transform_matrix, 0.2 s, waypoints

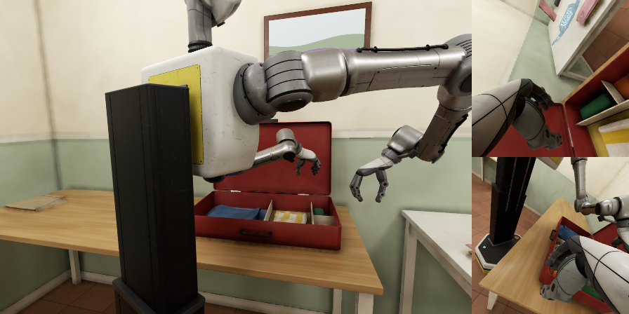R 543 -296 233, -6 -2 -100, -39 92 0, 39, tips 14 23 134, 25 78 135, 6 79 135, -12 79 132. L 710 25 255, 44 32 -84, -70 71 -9, 57, tips 13 -14 134, 25 -87 135, 6 -88 135, -11 -88 132. Base. Camera -393 -532 509, 73 67 -14, 67 -74 -2
right matrix: -0.917 -0.394 -0.061 0.543 -0.394 0.919 -0.023 -0.296 0.065 0.003 -0.998 0.233; gripper: 0.039; thumb: 0.014 0.023 0.134; index: 0.025 0.078 0.135; middle: 0.006 0.079 0.135; ring: -0.012 0.079 0.132
left matrix: -0.567 -0.699 0.436 0.710 -0.627 0.710 0.321 0.025 -0.534 -0.092 -0.841 0.255; gripper: 0.057; thumb: 0.013 -0.014 0.134; index: 0.025 -0.087 0.135; middle: 0.006 -0.088 0.135; ring: -0.011 -0.088 0.132
base: 0.000 0.000 0.000

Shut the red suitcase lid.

right matrix: -0.923 -0.382 -0.054 0.537 -0.381 0.924 -0.028 -0.302 0.060 -0.005 -0.998 0.233; thumb: 0.014 0.023 0.135; index: 0.025 0.079 0.136
left matrix: -0.495 -0.740 0.455 0.695 -0.690 0.653 0.312 0.043 -0.528 -0.160 -0.834 0.285; thumb: 0.012 -0.014 0.134; ring: -0.011 -0.087 0.132
